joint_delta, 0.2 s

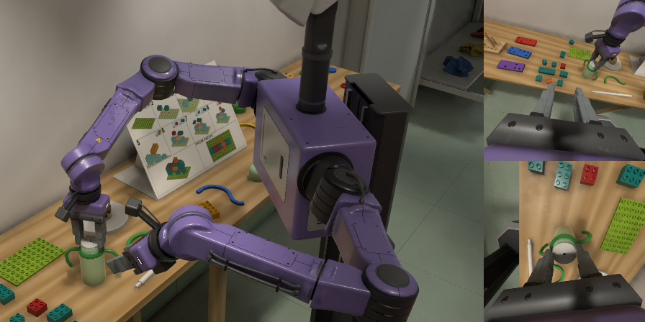R joints 102 12 68 73 80 90 -34, 558 -29 124, -1 -1 -100, 89 -45 0, 44. L joints 105 88 85 123 92 57 -30, 503 250 284, 52 -56 -64, -73 -68 0, 38. Torso joints 688. Base. Camera 573 1254 1120, -24 -82 -52, -97 25 4

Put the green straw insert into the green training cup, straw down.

R500500500500500500500517 B500500500
